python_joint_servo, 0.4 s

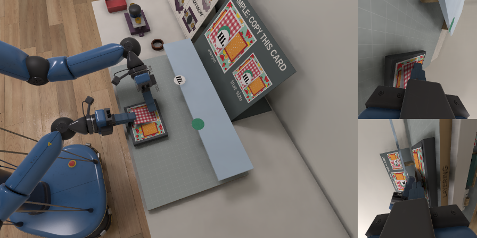R joints -42 -6 102 -66 -46 158, 536 -2 920, 98 0 -22, -22 0 -98, 0. L joints -2 27 73 58 -89 12, 613 7 928, 7 -85 -53, 5 -52 85, 0. Torso joints 672. Base. Camera 561 -385 1630, 17 41 -90, 95 -32 3
right.servo_j([-0.733, -0.100, 1.780, -1.145, -0.800, 2.756])
right.gripper.move(0.000)
left.servo_j([-0.037, 0.470, 1.267, 1.004, -1.553, 0.210])
left.gripper.move(0.000)
torso.move(0.672)
base.move(0.000, 0.000, 0.000)

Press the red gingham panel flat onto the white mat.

right.servo_j([-0.730, -0.099, 1.777, -1.142, -0.798, 2.754])
left.servo_j([-0.045, 0.472, 1.219, 1.001, -1.522, 0.174])
